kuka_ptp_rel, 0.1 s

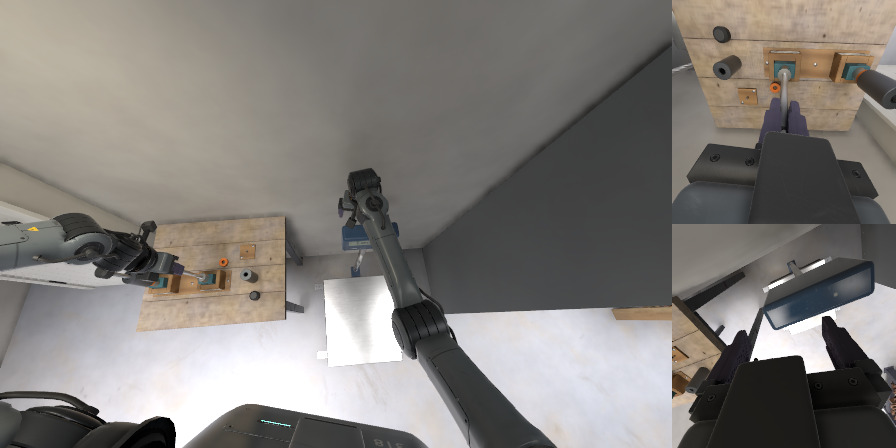R joints 29 -12 -22 62 2 -93 23, 552 -12 203, 0 0 -100, 0 -100 0, 94. L joints -39 112 -14 116 -33 -4 -57, 278 493 251, 0 0 -100, -7 100 0, 12. Torso joints 618. Base. Camera 215 8 966, 36 5 -93, 15 -99 0

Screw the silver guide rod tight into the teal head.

R: PTP_REL {A1 -0.09, A2 0.01, A3 -0.03, A4 0.12, A5 0.01, A6 -0.06, A7 0.01}
L: PTP_REL {A1 -1.26, A2 2.04, A3 -0.55, A4 -0.08, A5 2.16, A6 0.94, A7 -11.87}
L: GRIP(0.0)
